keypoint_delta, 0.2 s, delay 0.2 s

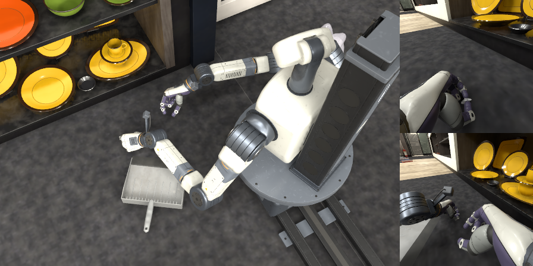R -120 1604 977, -22 78 -59, -96 -9 25, 13, tips 15 27 125, 15 66 125, 6 44 75, -10 40 66, -22 39 60. L -294 1726 924, -12 85 52, 98 0 22, 3, tips 18 -30 106, 20 -53 108, 7 -43 70, -10 -40 62, -21 -39 56. Base. Camera 1731, 1 88 48, 100 -1 0

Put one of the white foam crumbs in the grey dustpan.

R500500500496500501504500499t500499500i500500500m500500500r500500500l500500500 L500487500495499499504499501t500499500i501503498m500500500r500499499l500499499 B500500500
